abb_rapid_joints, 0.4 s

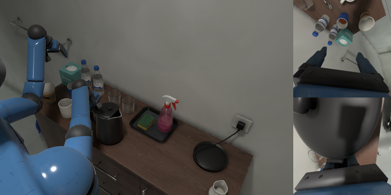R joints -46 57 37 -17 -83 -46, 605 227 140, 34 -8 -94, -94 -5 -34, 28. L joints 29 48 95 0 -110 6, 634 528 365, 48 27 -84, -57 82 -6, 94. Torso joints 671. Camera -27 -468 1059, 63 39 -67, 55 -83 4
T_ROB_R: MoveAbsJ [-45.7,56.6,37.2,-17.4,-83.0,-45.9], vmax, fine, tool0;
T_ROB_R: g_MoveTo 28.4;
T_ROB_L: MoveAbsJ [29.3,48.1,95.2,0.0,-110.1,6.3], vmax, fine, tool0;
T_ROB_L: g_MoveTo 94.0;
Set_torso [670.5];

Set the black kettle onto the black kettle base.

T_ROB_R: MoveAbsJ [-45.7,55.4,42.6,-17.7,-87.0,-47.8], vmax, fine, tool0;
T_ROB_R: g_MoveTo 0.3;
T_ROB_L: MoveAbsJ [29.5,47.9,95.8,0.1,-110.5,6.3], vmax, fine, tool0;
